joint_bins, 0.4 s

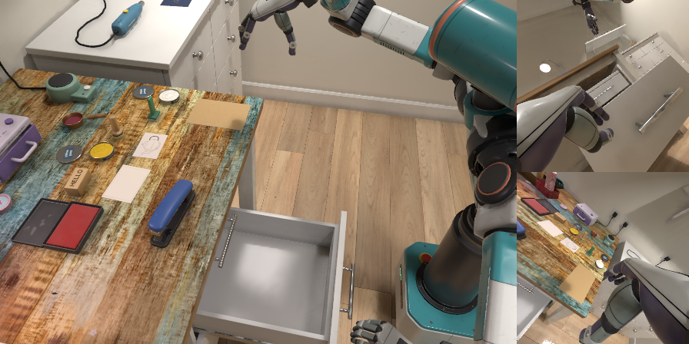R joints 115 26 -50 98 62 -115 56, 619 -84 642, 0 0 -100, 100 0 0, 93, tips 15 -10 122, 21 103 119, 4 105 123, -13 105 119, -28 101 98. L joints 47 74 -124 104 75 82 -28, 298 297 120, 65 -33 -68, -62 28 -73, 14, tips 15 -33 122, 21 -62 122, 4 -62 123, -12 -63 120, -28 -65 108. Torso joints 99. Camera 465 730 1119, 14 -66 -73, -98 -21 -1

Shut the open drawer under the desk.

128 128 128 128 128 128 128 255 128 128 128 128 128 128 128 128 128 128 128 128 128 128 128 133 109 142 102 140 119 140 39 128 128 128 128 128 128 128 128 128 128 128 128 128 128 128 128
